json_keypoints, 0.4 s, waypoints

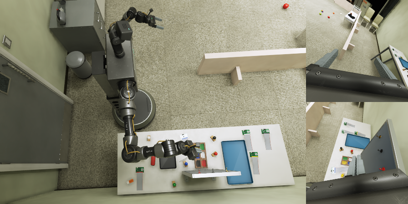R 494 -664 499, 72 -12 -68, 19 -91 36, 2. L 397 486 328, 90 -11 -41, 0 -97 26, 110. Base. Camera 212 -706 1754, 2 31 -95, 99 -11 -2
{"right": {"points": [407.6, -649.8, 581.3, 491.9, -653.9, 495.3, 496.1, -673.8, 503.2]}, "left": {"points": [288.9, 498.8, 377.9, 397.5, 422.9, 345.1, 397.2, 548.5, 311.3]}, "base": [0.0, 0.0, 0.000]}

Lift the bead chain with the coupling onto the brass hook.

{"right": {"points": [406.3, -650.3, 581.5, 490.9, -655.2, 496.0, 494.8, -673.5, 503.2]}, "left": {"points": [287.9, 498.5, 378.4, 396.5, 422.6, 345.7, 396.3, 548.1, 311.9]}}
